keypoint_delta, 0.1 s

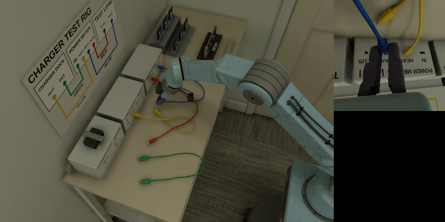R -56 888 661, -42 91 -2, 7 0 -100, 11. Camera 967, -3 82 57, 100 3 0

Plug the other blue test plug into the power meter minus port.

R481503489501499505494498526
